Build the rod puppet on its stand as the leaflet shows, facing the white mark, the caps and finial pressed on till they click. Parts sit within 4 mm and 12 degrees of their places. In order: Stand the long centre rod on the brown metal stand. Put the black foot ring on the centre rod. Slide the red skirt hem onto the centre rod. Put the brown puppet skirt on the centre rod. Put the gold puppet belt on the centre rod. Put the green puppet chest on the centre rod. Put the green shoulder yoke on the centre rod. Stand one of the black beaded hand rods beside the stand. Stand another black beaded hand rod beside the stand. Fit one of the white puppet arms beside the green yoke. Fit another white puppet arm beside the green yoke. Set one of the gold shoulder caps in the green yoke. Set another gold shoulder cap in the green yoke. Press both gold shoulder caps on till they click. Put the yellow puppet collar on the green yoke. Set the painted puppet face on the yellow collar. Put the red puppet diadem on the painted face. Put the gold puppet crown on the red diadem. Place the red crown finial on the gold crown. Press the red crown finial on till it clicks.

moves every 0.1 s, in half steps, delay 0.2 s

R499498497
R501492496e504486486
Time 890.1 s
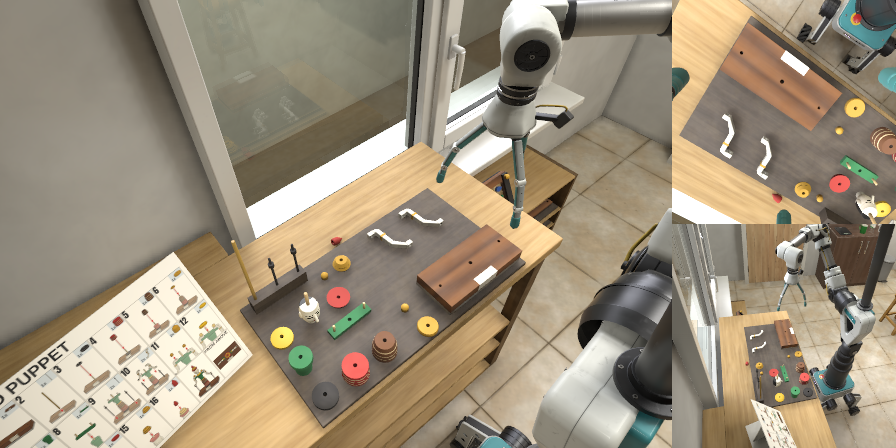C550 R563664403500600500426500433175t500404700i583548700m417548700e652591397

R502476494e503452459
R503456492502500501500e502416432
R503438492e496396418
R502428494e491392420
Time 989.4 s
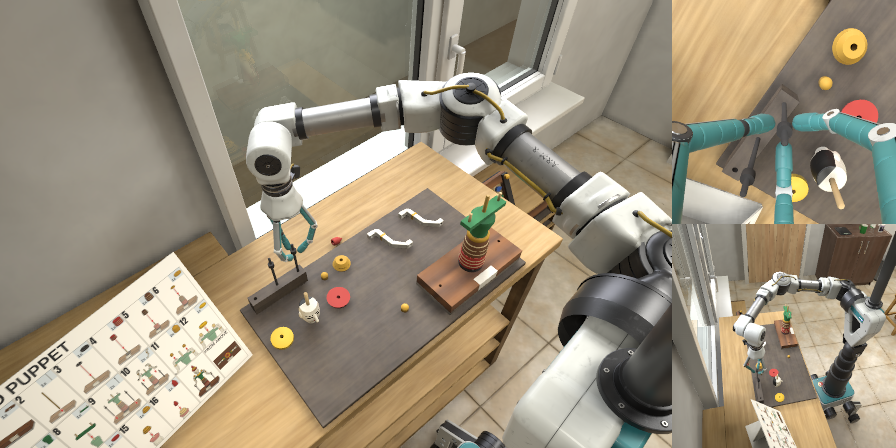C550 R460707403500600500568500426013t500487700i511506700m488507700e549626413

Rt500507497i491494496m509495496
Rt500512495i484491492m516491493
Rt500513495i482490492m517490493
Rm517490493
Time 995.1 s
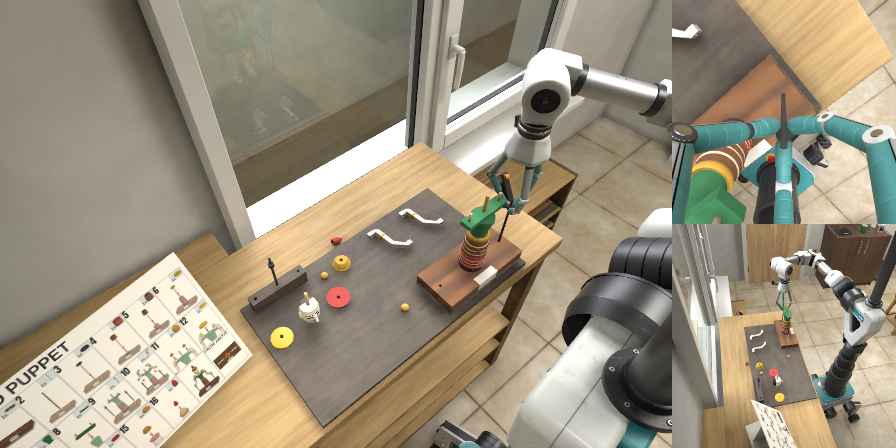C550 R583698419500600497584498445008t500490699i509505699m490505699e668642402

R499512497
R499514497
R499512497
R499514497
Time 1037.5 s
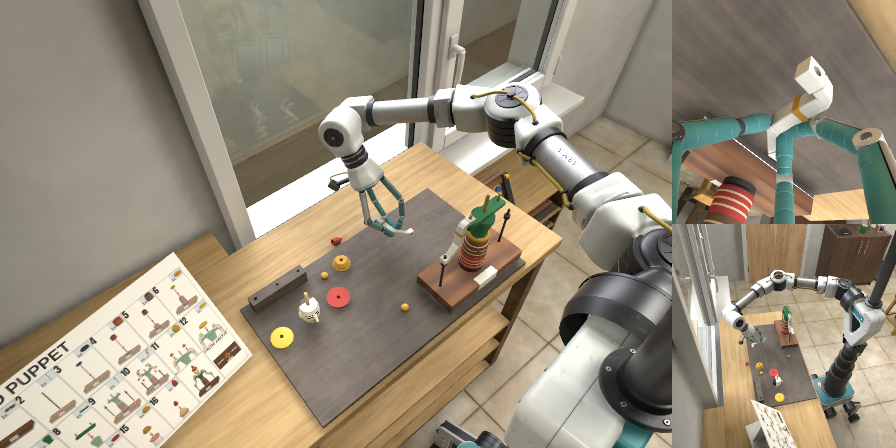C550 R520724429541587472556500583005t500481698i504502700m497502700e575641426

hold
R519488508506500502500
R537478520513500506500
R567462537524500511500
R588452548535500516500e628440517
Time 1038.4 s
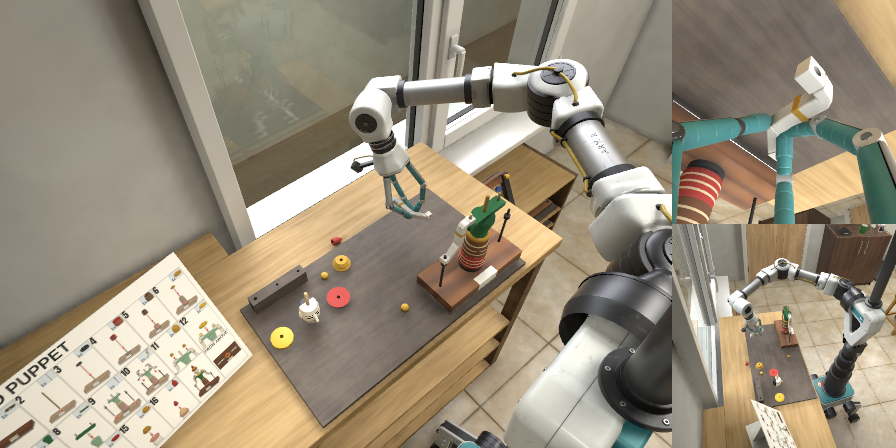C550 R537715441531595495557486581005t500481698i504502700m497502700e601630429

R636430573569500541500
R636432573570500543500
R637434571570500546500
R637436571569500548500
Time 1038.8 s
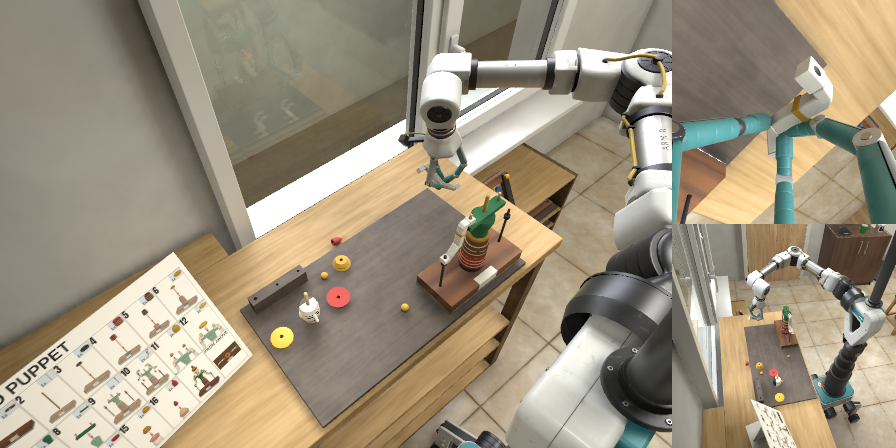C550 R558705456509595531562470573005t500481698i504502700m497502700e639629421

R638436574567498547500e707618334
R637438576565498547500e681632315
R633442575560496547500e646634307
R626448571557496545500e610626311
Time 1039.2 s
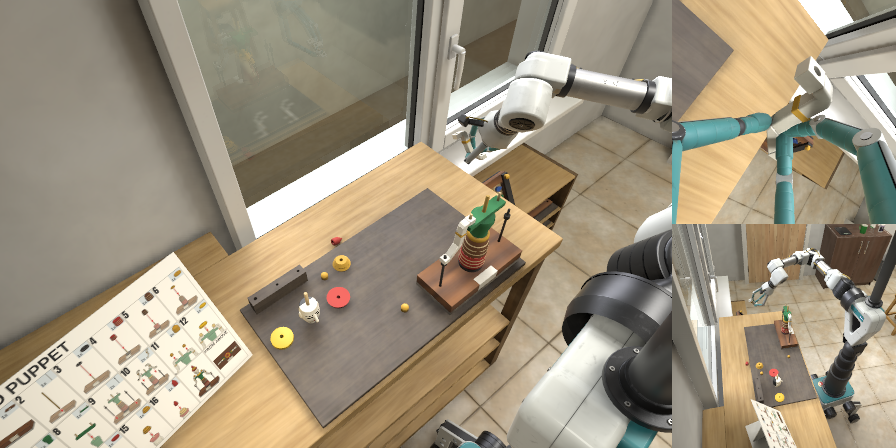C550 R575695469488580559569464562005t500481698i504502700m497502700e665639405

R612456562549496539500e573602338
R596466554540496531500e546578372
R577478543527498520500
R556486535
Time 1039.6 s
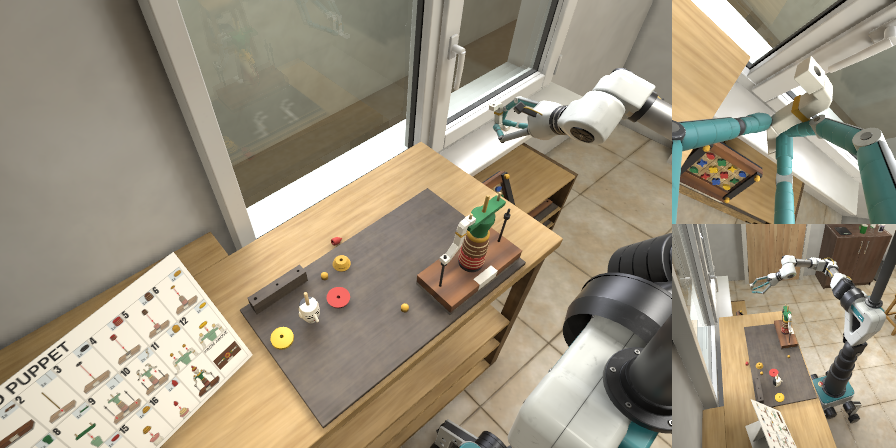C550 R595685483469552580577465553005t500481698i504502700m497502700e687662371

R535492520
hold
hold
hold
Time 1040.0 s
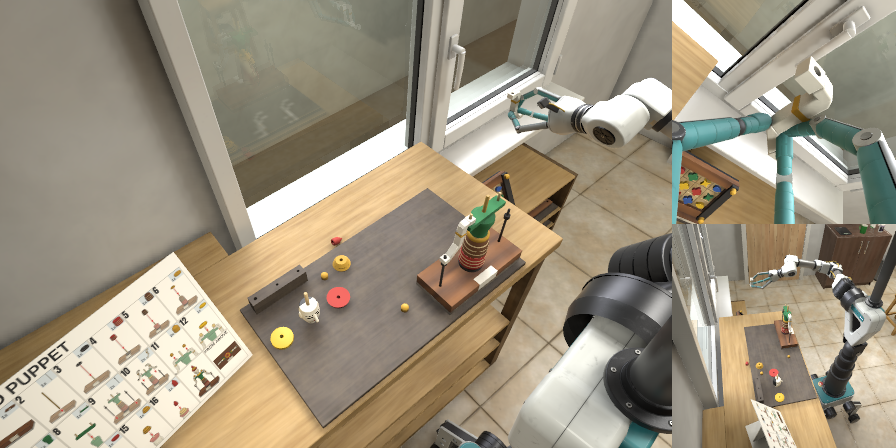C550 R603683488466545583579465551005t500481698i504502700m497502700e689665365

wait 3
R498498496
hold
hold
R497496498 B498502500
B491509500
B482519500
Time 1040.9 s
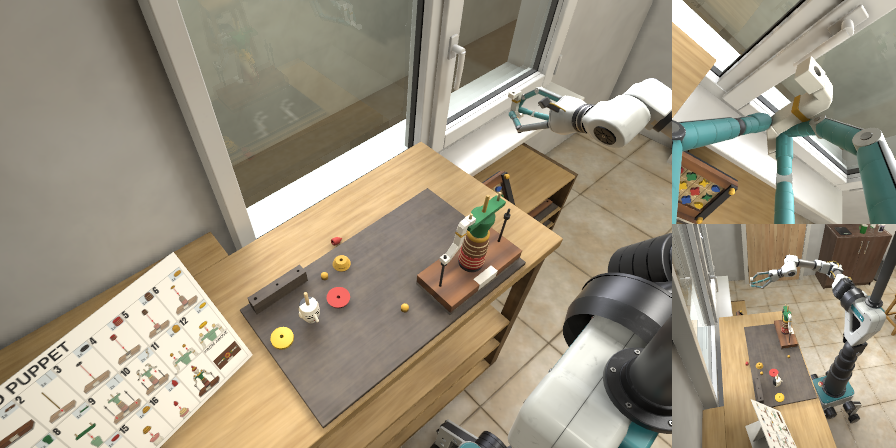C550 R603683488466545583579465551005t500481698i504502700m497502700e689665365

B473529500
B465537500
B459543500
B455546500
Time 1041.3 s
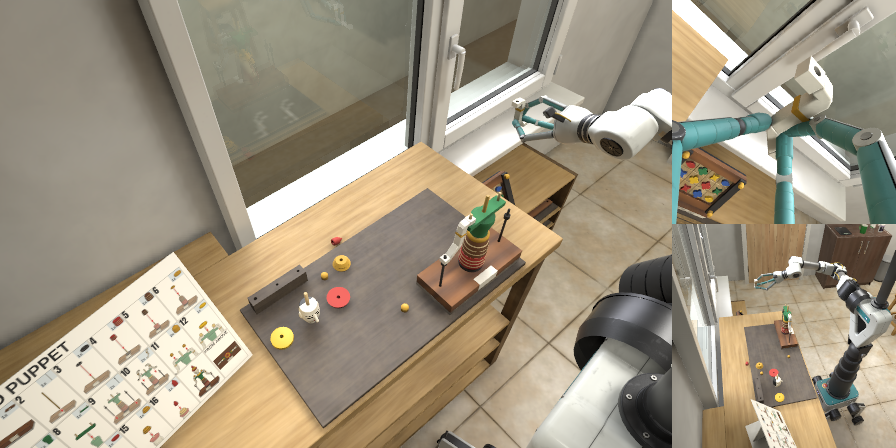C550 R602684474466545583579465551005t500481698i504502700m497502700e688665351

R499498494 B454547500
B455546500
B459542500
B465536500
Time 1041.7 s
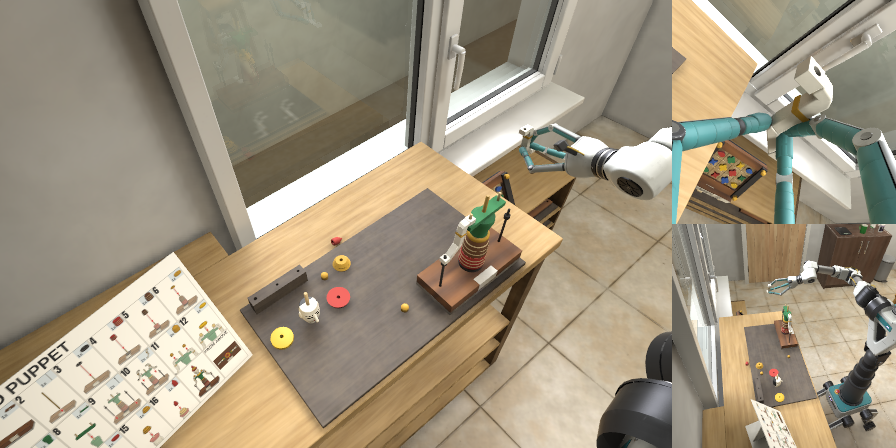C550 R599683446467545583579465551005t500481698i504502700m497502700e686665324

R502502504 B472528500
B481519500
B491509500
hold
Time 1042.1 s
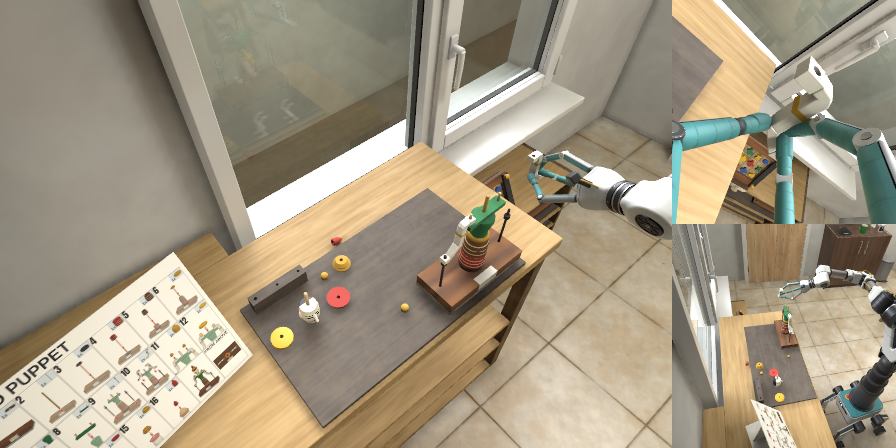C550 R598683428466545583579465551005t500481698i504502700m497502700e685665306

hold
hold
R497494493500498500500
hold
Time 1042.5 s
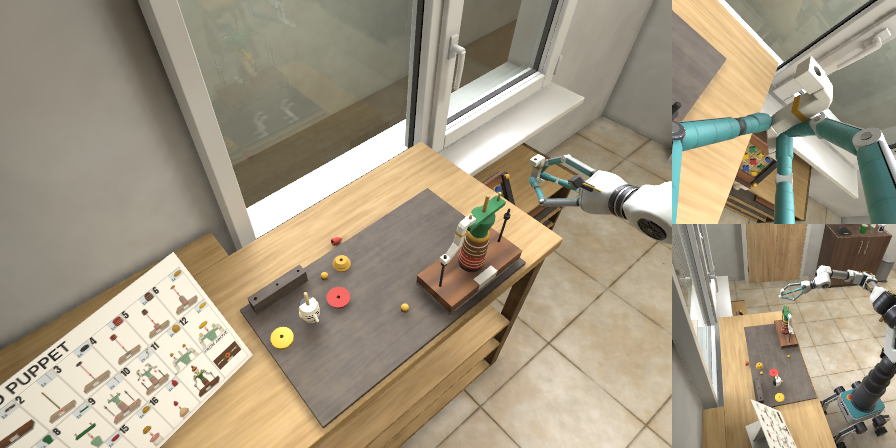C550 R599684429466545583579465551005t500481698i504502700m497502700e685664306

hold
hold
hold
hold
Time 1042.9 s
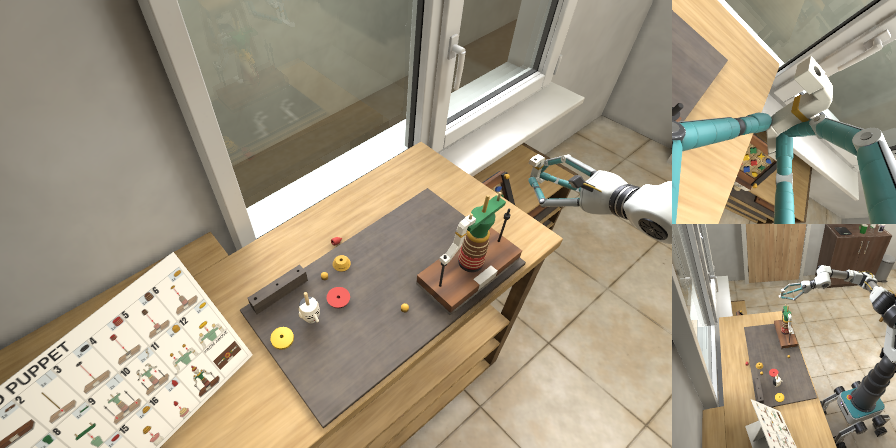C550 R599683428466545582578465551005t500481698i504502700m497502700e685664305

R487502487
R470506476
R451514461
R438518452e493512510
R436516448
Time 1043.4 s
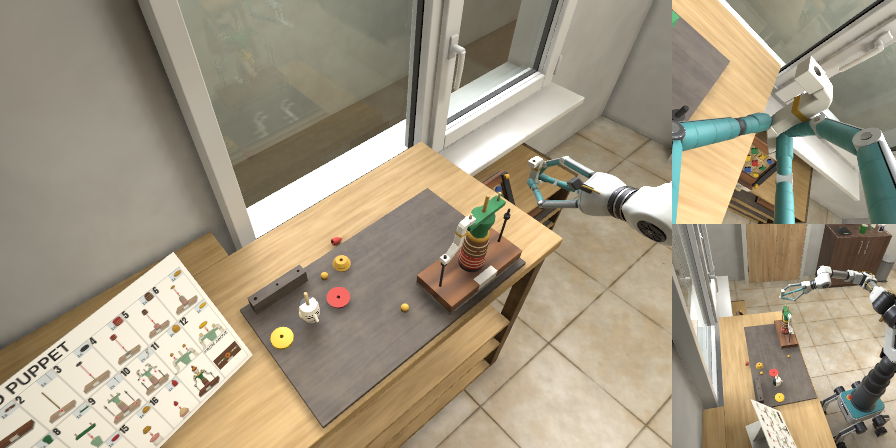C550 R596684427466545582578465552005t500481698i504502700m497502700e685664306

R438512449
R446506458
R458502465
R474500478
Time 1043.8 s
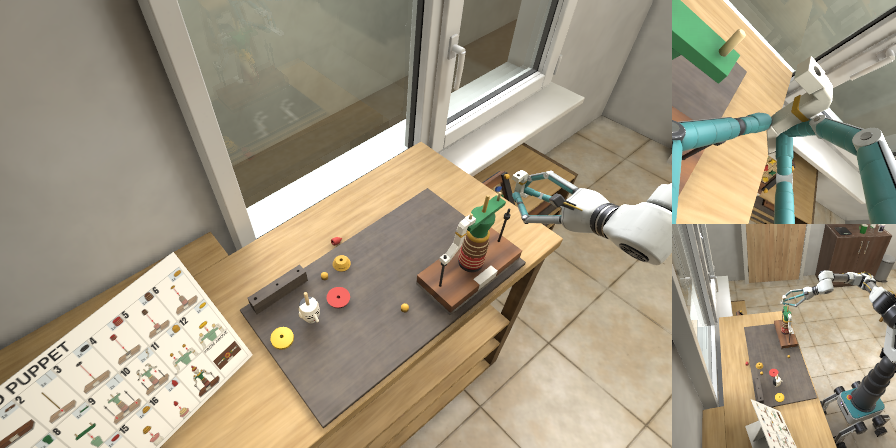C550 R586687419466545583578465551005t500481698i504502700m497502700e684666309

R487500487
R494498494
hold
hold
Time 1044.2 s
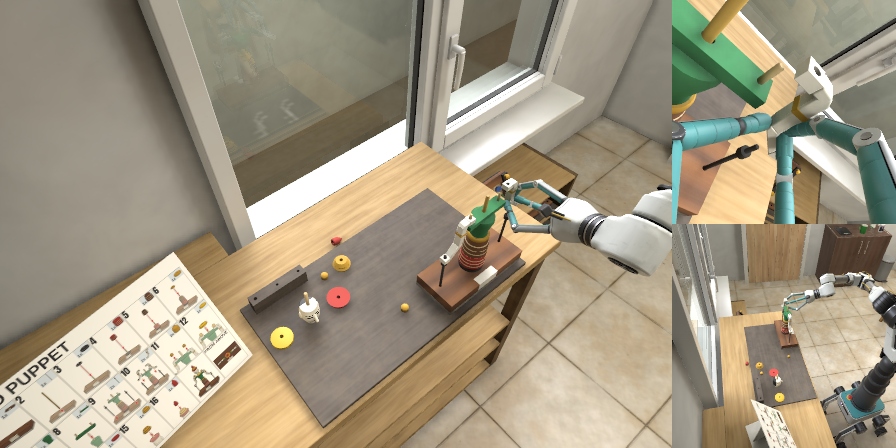C550 R582688416466545583578465551005t500481698i504502700m497502700e683665310

hold
R496498495500502500500
R493498493500504500500e494508506
R488498490500506500500
R486498488500508500500
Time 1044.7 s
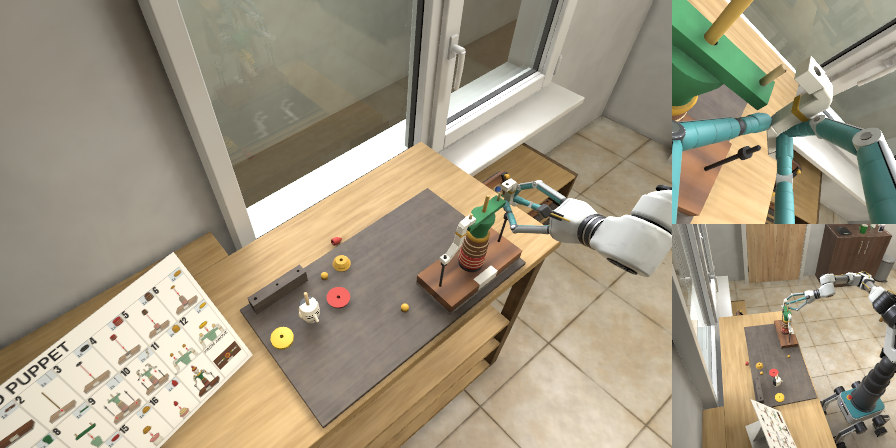C550 R582688416466545583579465551005t500481698i504502700m497502700e683665311

R484498487502508501500
R484498487501510503500
R488498490
hold
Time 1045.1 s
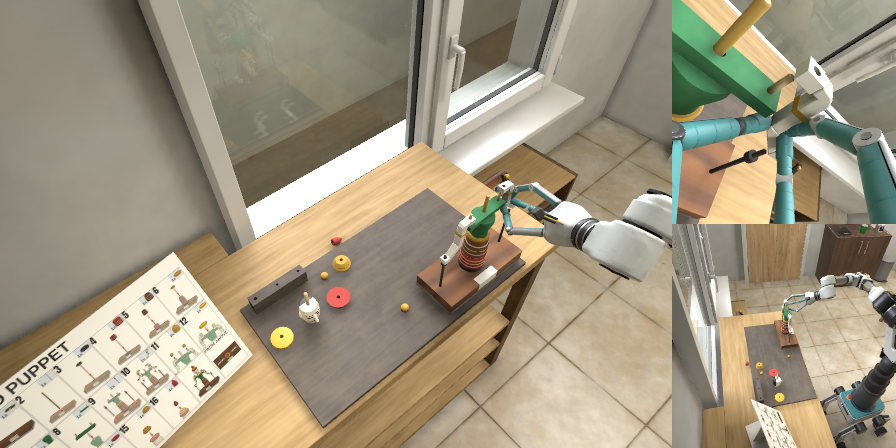C550 R580688414470545584581466547005t500481698i504502700m497502700e681665314

R496498495500502500500
R499500494
R499502494
R498508496
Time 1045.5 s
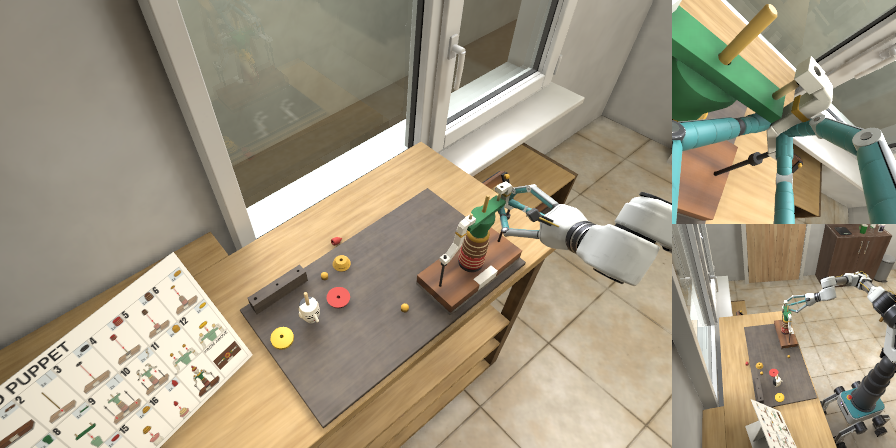C550 R579688414471545585582466546005t500481698i504502700m497502700e681665315

R499510497
R499512497
R499512497500498500500
R502512497501496498500
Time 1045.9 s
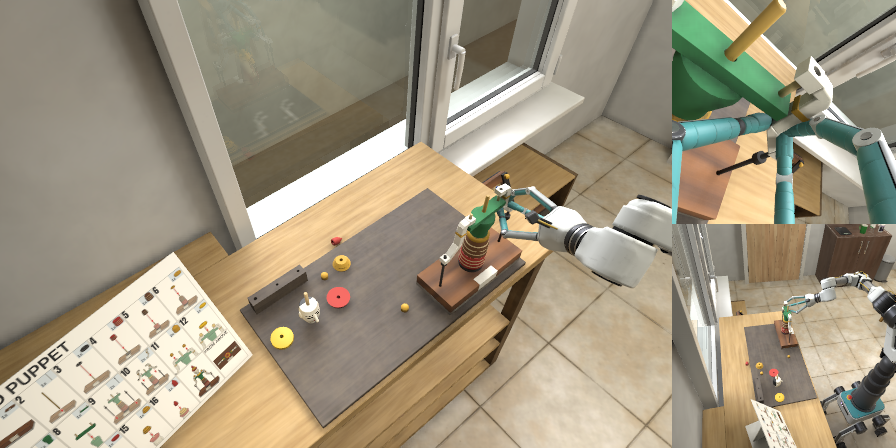C550 R579690414471545585582466546005t500481698i504502700m497502700e681665315

R502512497
R502512497501494498500
R501512498501494498500e505514482
R501514498500494500500e506514480
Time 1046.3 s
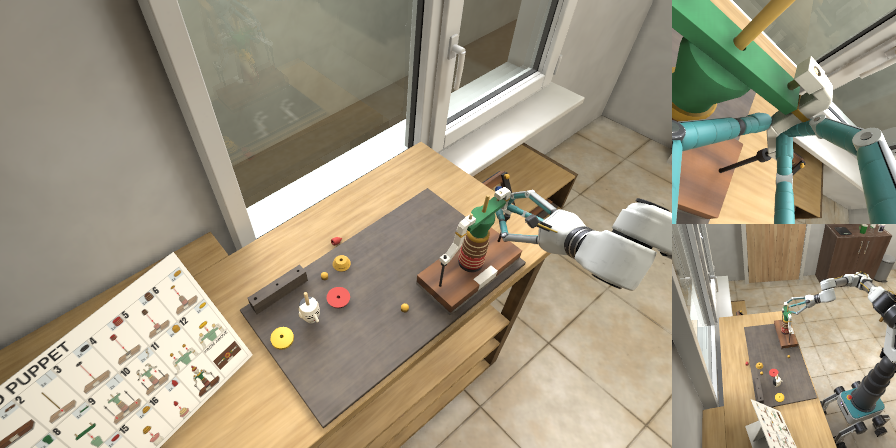C550 R579692414470545584581466547005t500481698i504502700m497502700e681665314

Re505510484
R499504497502496501500
hold
hold
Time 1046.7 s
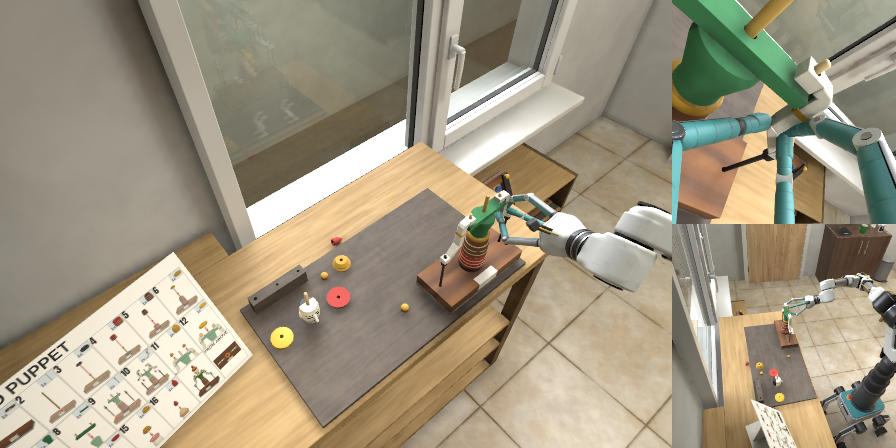C550 R579694414468545583580466549005t500481698i504502700m497502700e682667312

hold
hold
Rt500516495i476487488m523486488
Rt500509497i490495493m510494493
Rt500499500i508505498m492504498
